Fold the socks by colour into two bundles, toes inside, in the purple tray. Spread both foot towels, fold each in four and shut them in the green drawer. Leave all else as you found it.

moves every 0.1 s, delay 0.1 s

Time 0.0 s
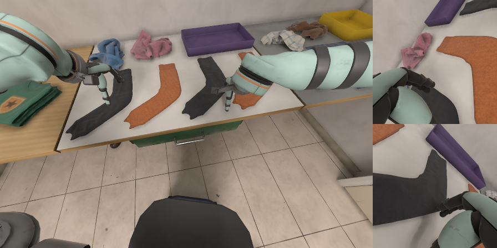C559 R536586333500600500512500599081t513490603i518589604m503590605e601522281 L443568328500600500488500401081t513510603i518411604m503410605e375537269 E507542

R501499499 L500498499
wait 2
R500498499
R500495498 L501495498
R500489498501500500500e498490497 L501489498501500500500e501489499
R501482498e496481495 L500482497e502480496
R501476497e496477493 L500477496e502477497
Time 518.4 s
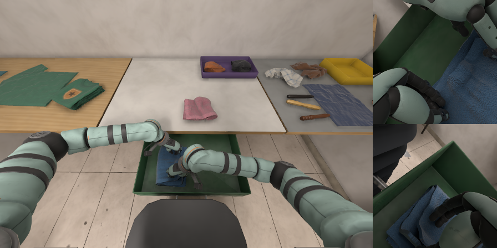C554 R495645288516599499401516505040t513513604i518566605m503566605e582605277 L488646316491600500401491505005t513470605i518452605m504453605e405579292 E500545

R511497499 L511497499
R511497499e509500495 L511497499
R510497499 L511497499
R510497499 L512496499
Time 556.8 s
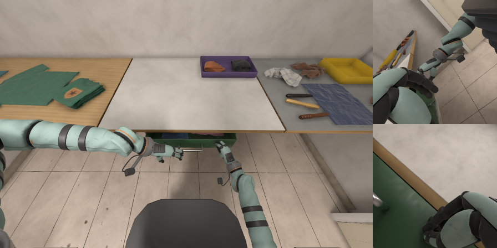C554 R541642326475557578483418555000t512535603i519542605m504539604e562621209 L487619298517599501402517488060t513497605i518424605m503424605e388555288 E500545

R500499512500501500500
R500499511500502500500
R500499509
R500499505t501502499i499497500
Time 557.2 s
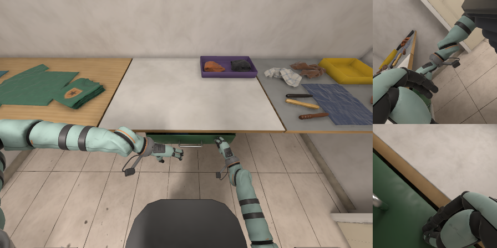C554 R541642331477557579484418555000t512535603i519542605m504539604e561622214 L487619298517599501402517488060t513497605i518424605m503424605e389556288 E500545

hold
hold
hold
hold
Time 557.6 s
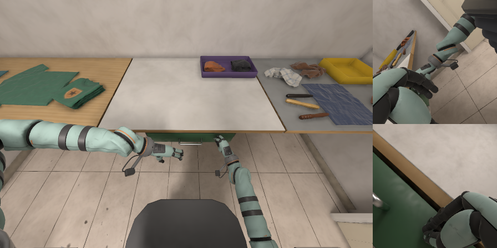C554 R541642332477557579484418555000t512535603i518542605m503541605e562622214 L487619298517599501402517488060t513497605i518424605m503424605e388556287 E500545

hold
Rm500499500
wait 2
R500498501
R500498502
R501499502
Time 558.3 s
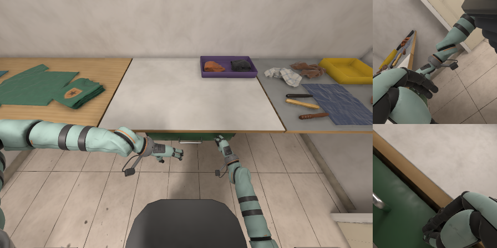C554 R541642333477557579484418555000t512535603i518542605m503540605e562622215 L487619298517599501402517488060t513497605i518424605m503424605e388556287 E500545

R501499501
R500499501
hold
hold
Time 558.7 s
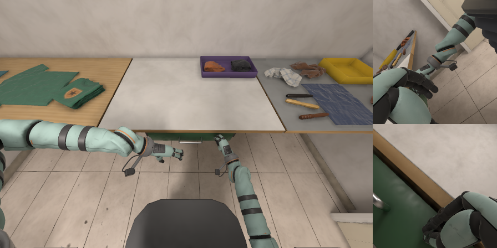C554 R541642333477557579484418555000t512535603i518542605m503540605e562623215 L487619298517599501402517488060t513497605i518424605m503424605e388556287 E500545

hold
R501498500
R501498501
R500499501
R500499502
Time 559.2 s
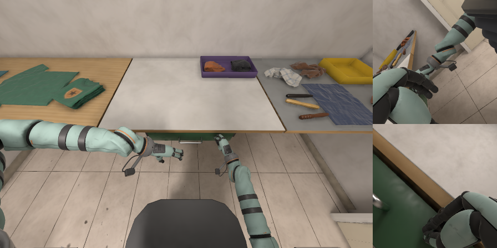C554 R541642334477557579484418555000t512535603i518542605m503540605e562623216 L487619298517599501402517488060t513497605i518424605m503424605e388556287 E500545

hold
R501498501
hold
hold
